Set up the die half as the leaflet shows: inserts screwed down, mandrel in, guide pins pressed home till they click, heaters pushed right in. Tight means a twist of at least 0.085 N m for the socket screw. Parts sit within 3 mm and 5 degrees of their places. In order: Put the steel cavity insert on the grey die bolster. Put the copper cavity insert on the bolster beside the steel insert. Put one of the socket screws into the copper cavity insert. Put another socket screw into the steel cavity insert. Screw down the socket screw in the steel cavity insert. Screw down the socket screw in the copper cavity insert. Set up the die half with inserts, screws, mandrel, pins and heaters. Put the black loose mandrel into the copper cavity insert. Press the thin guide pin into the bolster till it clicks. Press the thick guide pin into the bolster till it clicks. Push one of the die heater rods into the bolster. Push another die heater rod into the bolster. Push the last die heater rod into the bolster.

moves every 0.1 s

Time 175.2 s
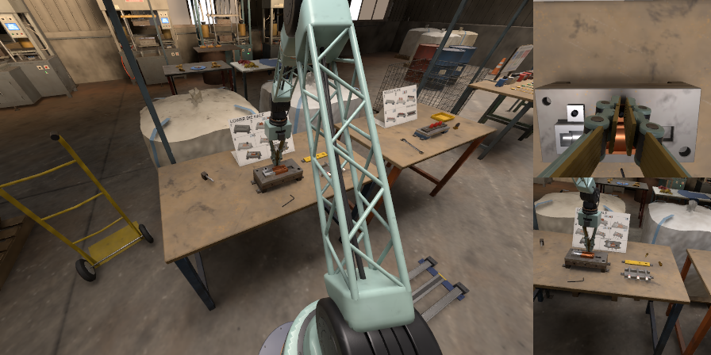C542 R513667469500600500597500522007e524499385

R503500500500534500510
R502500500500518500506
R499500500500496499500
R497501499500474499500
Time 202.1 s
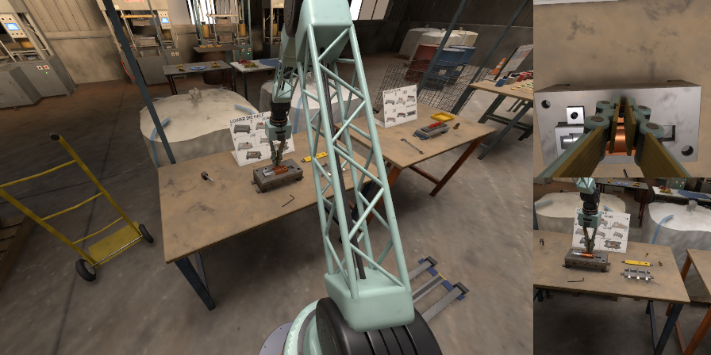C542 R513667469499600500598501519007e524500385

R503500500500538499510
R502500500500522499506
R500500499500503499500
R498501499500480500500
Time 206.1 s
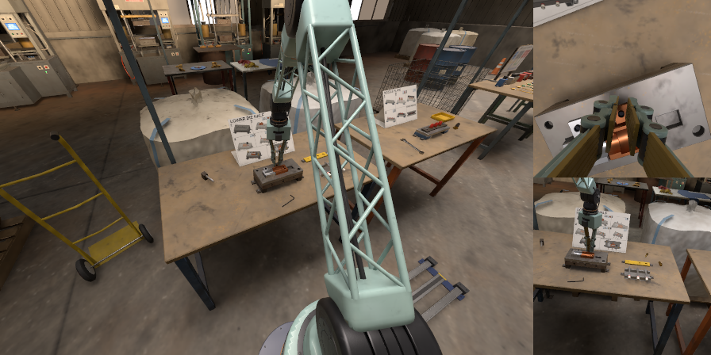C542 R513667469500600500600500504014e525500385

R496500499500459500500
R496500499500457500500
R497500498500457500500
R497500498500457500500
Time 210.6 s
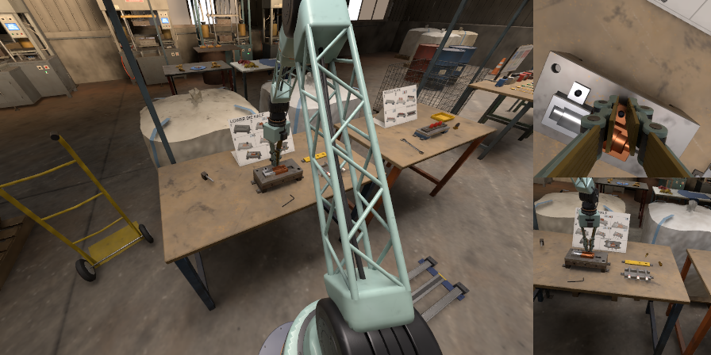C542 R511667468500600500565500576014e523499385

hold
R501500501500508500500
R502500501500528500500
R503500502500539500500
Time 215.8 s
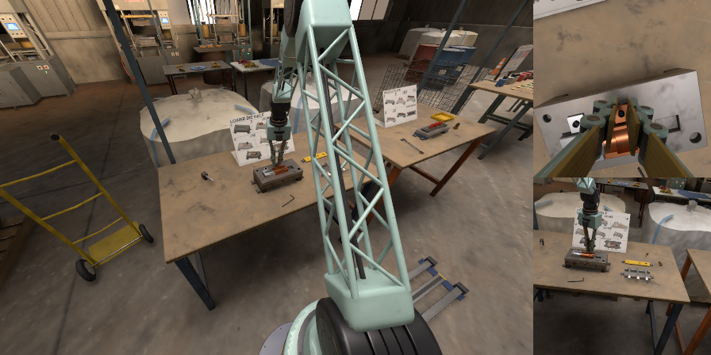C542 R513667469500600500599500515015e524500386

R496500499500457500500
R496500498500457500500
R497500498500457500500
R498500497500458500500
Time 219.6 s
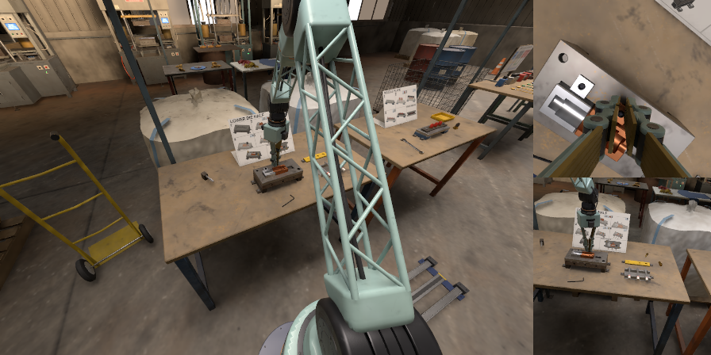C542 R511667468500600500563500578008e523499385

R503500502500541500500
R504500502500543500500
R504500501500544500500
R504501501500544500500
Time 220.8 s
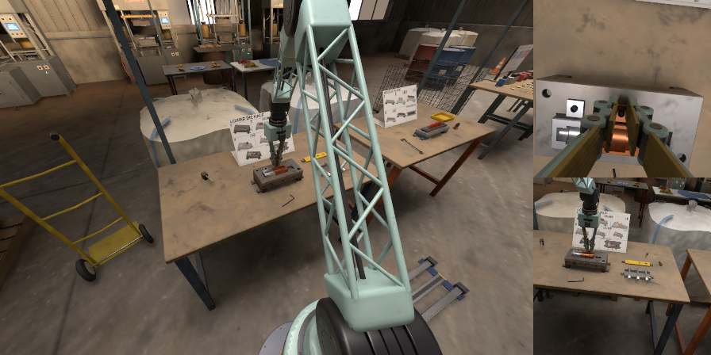C542 R512667469500600500588500548014e524500385

R497501498500457500500
R498500497500464500500
R499499498500480500500
R500500500
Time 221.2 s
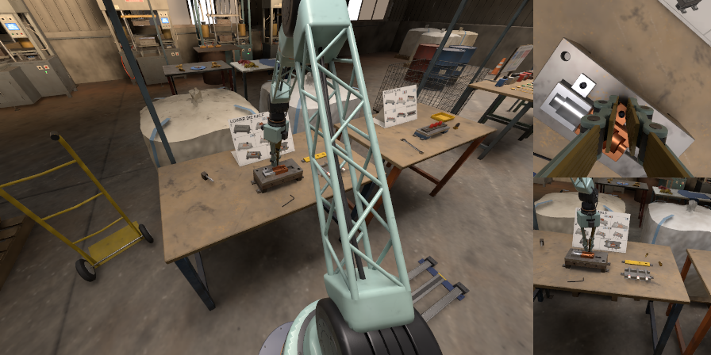C542 R511667467500600500555500584014e523499385

R501500500500500500500
hold
R500500500500500500486
hold
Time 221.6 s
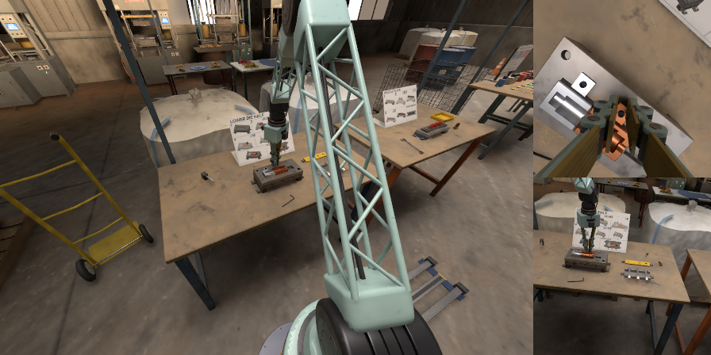C542 R511667468500600500554500584014e523499385

hold
hold
hold
hold
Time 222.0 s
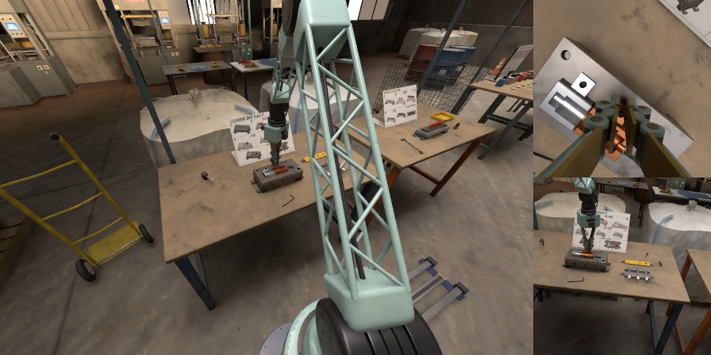C542 R511668468500600500555500584008e523499385

R500500500500506500500
R501499501500519500500
R502500502500530500500
R502500502500534500500
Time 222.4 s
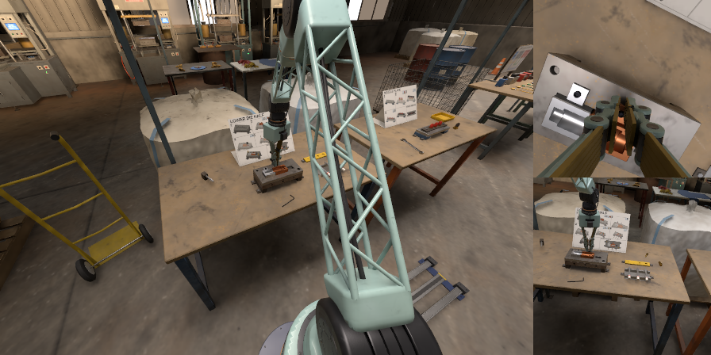C542 R511667468500600499577501563008e523500385

R503500501501535500500
R503500501501534500500
R503500501500529500510
R501500500499517500506
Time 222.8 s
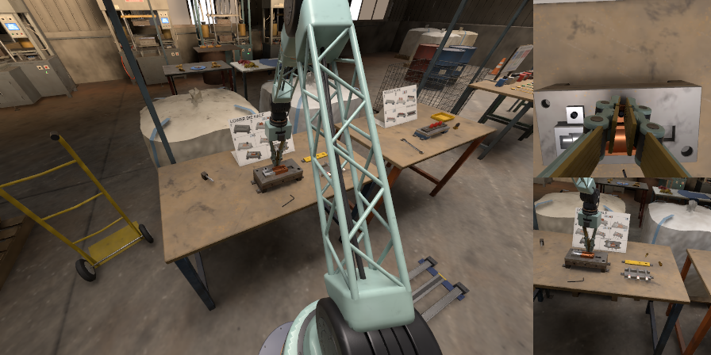C542 R513667469499600500597501524008e524499385

R500500500499501499500
R498500499500483499500
R497501500500470500500
R497500499500466500500
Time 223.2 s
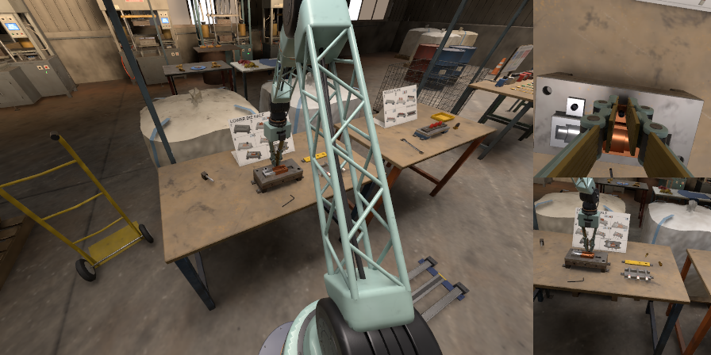C542 R512667469500600500587500550014e524500386

R497500498500465500500
R497500497500465500500
R499500498500470500500
R499500499500484500500
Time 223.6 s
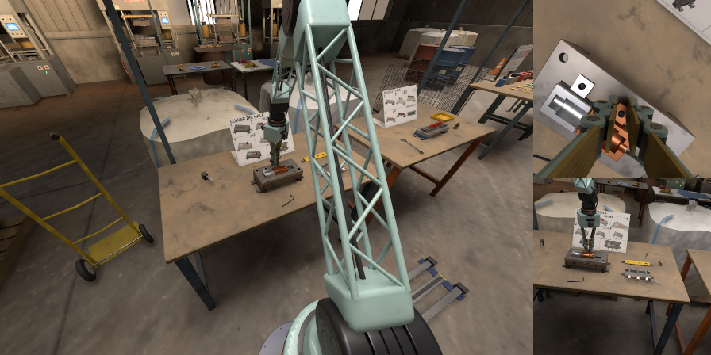C542 R511667468500600500555500583014e523499385

hold
hold
hold
R501500500500500500486
R501500500500503500500
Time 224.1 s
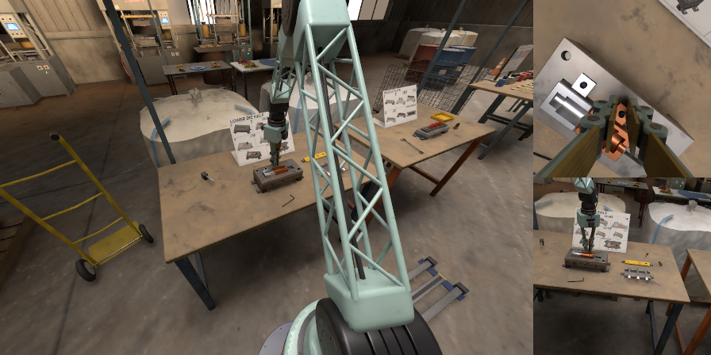C542 R511667468500600500555500584014e523499385

R502500501500518500500
R502500502500533500500
R503500502500541500500
R503500502500543500500
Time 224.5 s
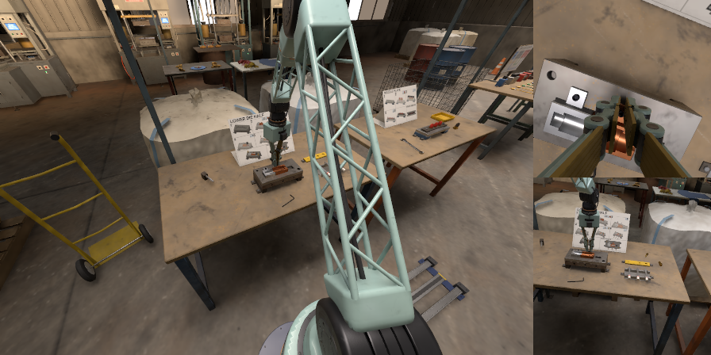C542 R512667468500600500583500556008e524500385

R503500502500543500500
R504500501500544500500
R504500500501539500510
R502500500501523499505
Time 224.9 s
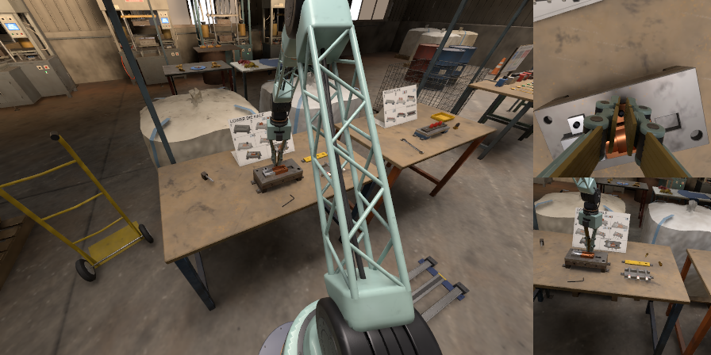C542 R513667469499600500600501498009e525500386

R500500500501503499500
R498501500500480499500
R497500499500464500500
R496500499500458500500
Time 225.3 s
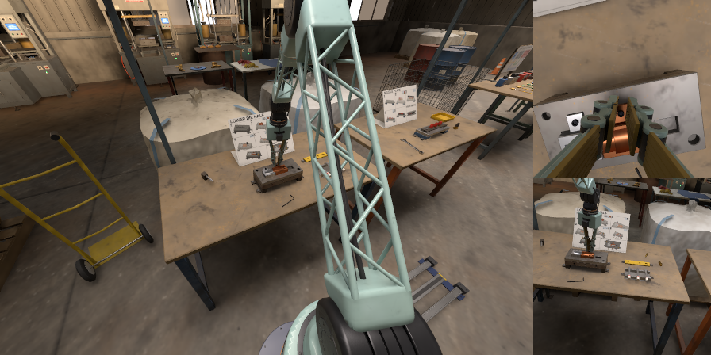C542 R513667469500600500598500518014e524500385

R496500499500457500500
R496500498500457500500
R497500498500457500500
R498500497500464500500
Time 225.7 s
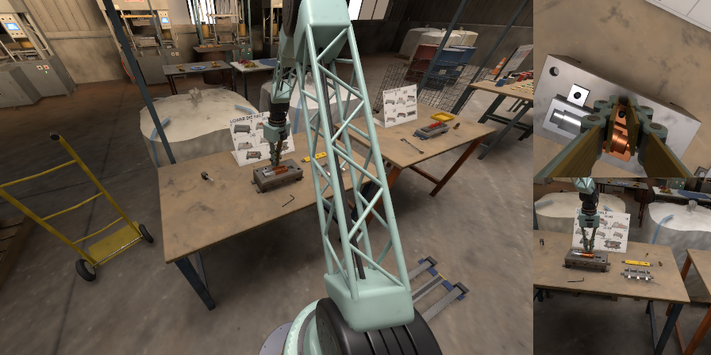C542 R511667468500600500569500573014e523500385

R499500498500480500500
hold
hold
R500500500500501500486
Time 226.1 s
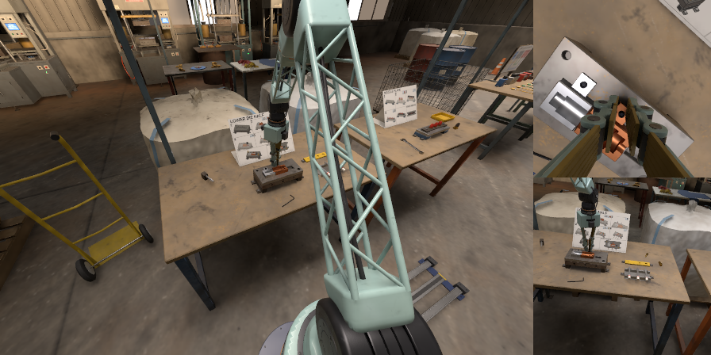C542 R511667468500600500555500584014e523499385

hold
hold
hold
R500500500500501500500
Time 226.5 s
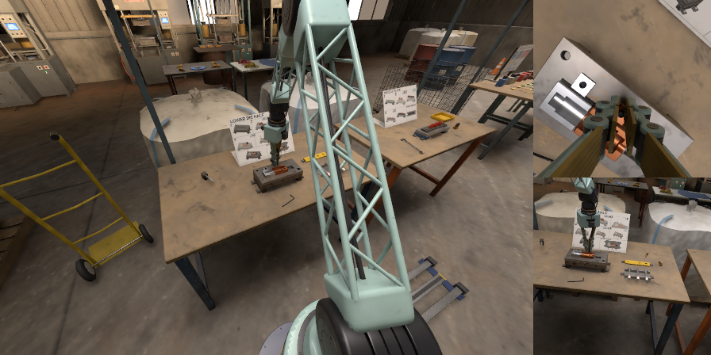C542 R511667468500600500555500584008e523499385

R501500500500511500500
R502500501500525500500
R502500502500534500500
R502500502500535500500
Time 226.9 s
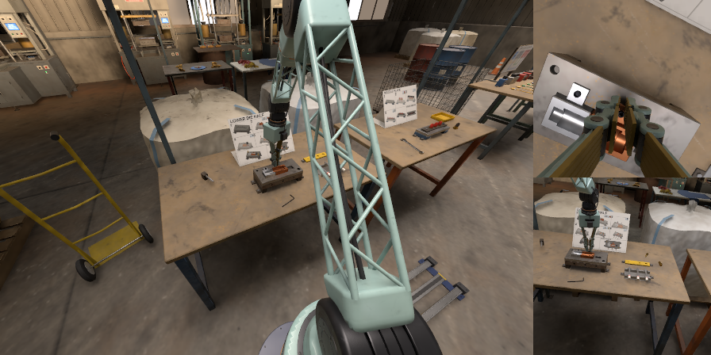C542 R511667468500600500577500564008e524500385

R503500501500535500500
R503500501500534500510
R502500500500524500506
hold
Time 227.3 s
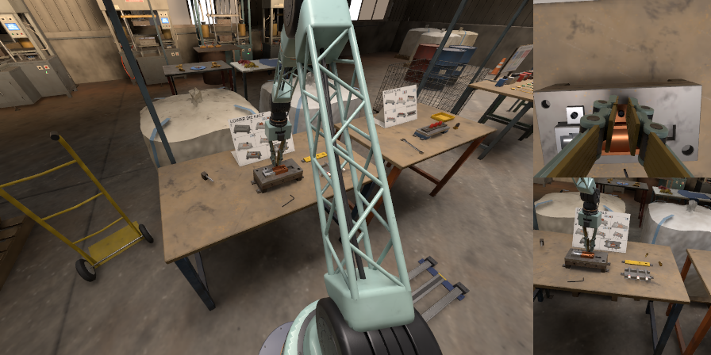C542 R513667469500600500597501524018e524500386

R499500500501491500500
R498500500500475500500
R497500499500467499500
R497500498500465499500
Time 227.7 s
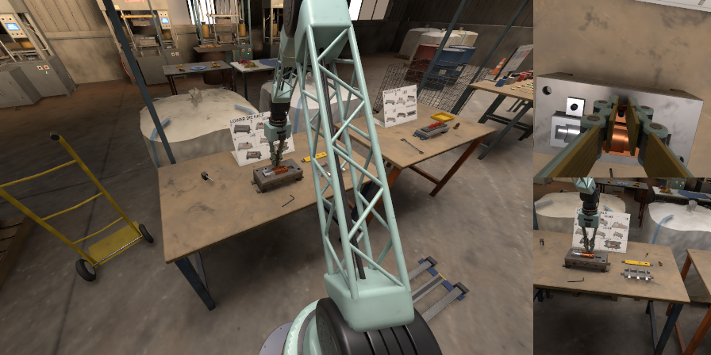C542 R512667468500600500587500550014e524500385

R497500498500465500500
R498500498500466500500
R499500498500477500500
R499500499500491500500
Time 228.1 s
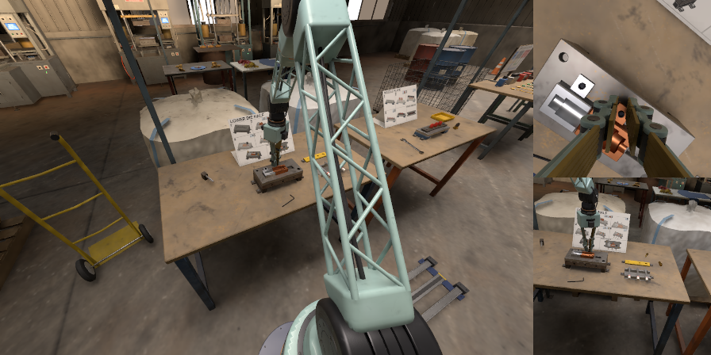C542 R511667468500600500556500583014e523499385

R500500500
hold
R500500500500500500486
hold
R500500500500502500500
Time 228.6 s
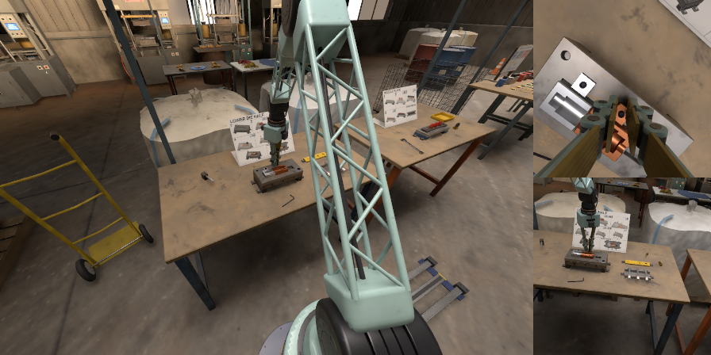C542 R511667468500600500555500584014e523499385

R501500501500515500500
R502499502500531500500
R503500502500540500500
R504500502500542500500
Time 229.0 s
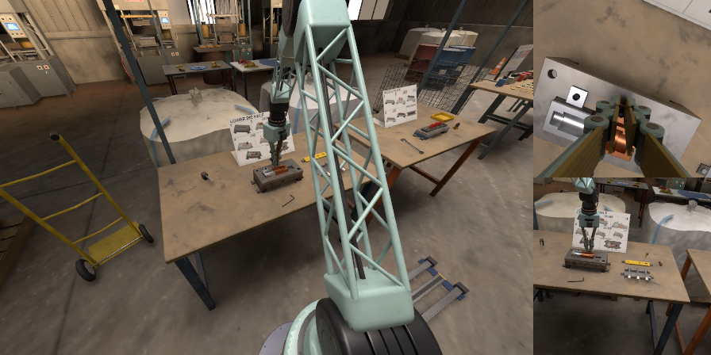C542 R512667468500600500581500558008e523500385

R504500501500543500500
R504500501500544500500
R504500500501541500510
R502500500501527499505
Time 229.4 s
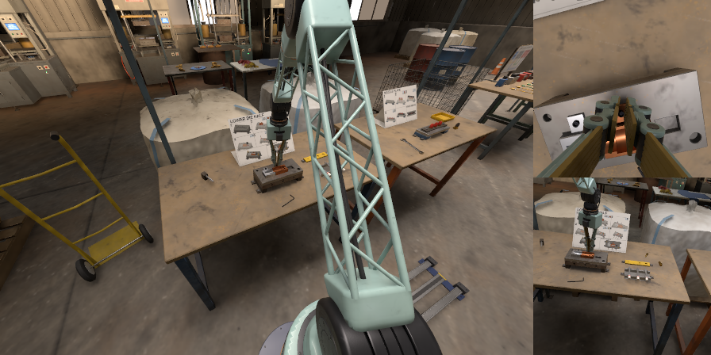C542 R513667469499600500600501501009e525500386

R501500500501508499500
R498500500500485500500
R497500500500467500500
R496500499500458500500
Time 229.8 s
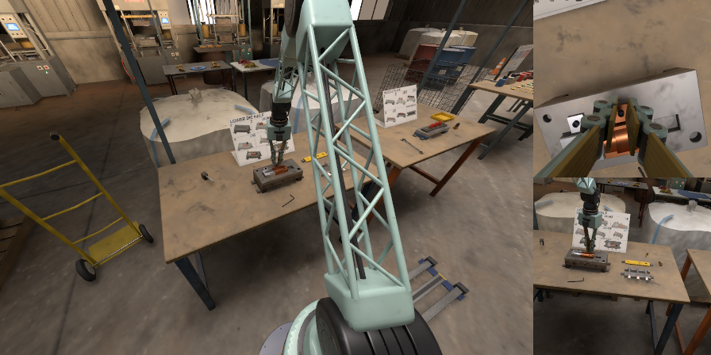C542 R513667469500600500599500514014e524500385

R496500499500456500500
R497500498500457500500
R497500498500458500500
R497500497500462500500
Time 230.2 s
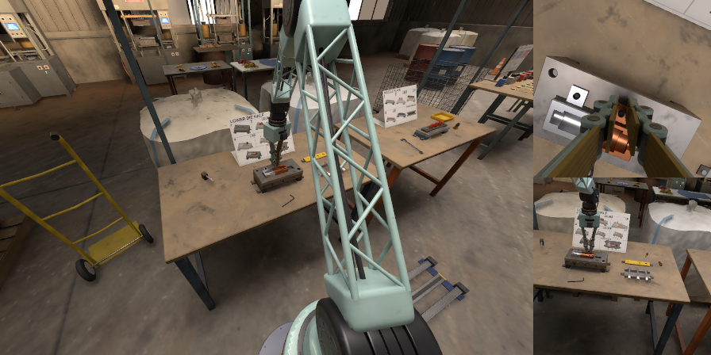C542 R511667468500600500571500571014e524500385

R498500498500477500500
R500500499500492500500
R500500500
hold
